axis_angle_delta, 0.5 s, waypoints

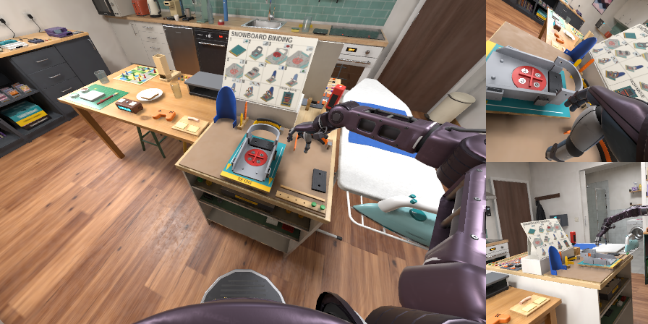R 581 -212 132, -5 2 -100, 82 57 -3, 67, tips 12 -1 104, 20 79 105, 5 79 105, -8 33 56, -18 32 50. Base. Head 0 50. Camera 128 -2 572, 64 0 -77, 0 -100 0

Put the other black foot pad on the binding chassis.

position: -8.8 -9.8 -5.5; rotation: 0.01 -0.08 1.00 35.8; gripper: 6.7; thumb: 0.0 0.0 0.0; index: 0.0 0.0 0.0; middle: 0.0 0.0 0.0; ring: 0.0 0.0 0.0; little: 0.0 0.0 0.0
base: 0.0 0.0 0.0
